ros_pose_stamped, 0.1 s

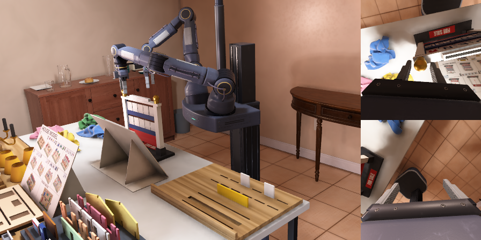R 269 -412 297, 0 0 -100, -52 -85 0, 110. L 487 -188 326, 0 -1 -100, -4 100 -1, 46. Base. Camera 865 1778 737, -32 -90 -29, -93 35 -7
right_pose: {position: {x: 0.2694, y: -0.4123, z: 0.2969}, orientation: {x: -0.962, y: 0.273, z: 0.000, w: 0.000}}
right_gripper: {position: 0.1100}
left_pose: {position: {x: 0.4868, y: -0.1880, z: 0.3256}, orientation: {x: 0.021, y: -1.000, z: 0.004, w: 0.000}}
left_gripper: {position: 0.0463}
base: {forward: 0.0000, left: 0.0000, turn_left: 0.000}

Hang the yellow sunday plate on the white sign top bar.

right_pose: {position: {x: 0.2694, y: -0.4123, z: 0.2969}, orientation: {x: -0.962, y: 0.273, z: -0.001, w: 0.000}}
left_pose: {position: {x: 0.4883, y: -0.1806, z: 0.3549}, orientation: {x: 0.023, y: -1.000, z: 0.002, w: -0.001}}
base: {forward: 0.0001, left: 0.0001, turn_left: 0.000}
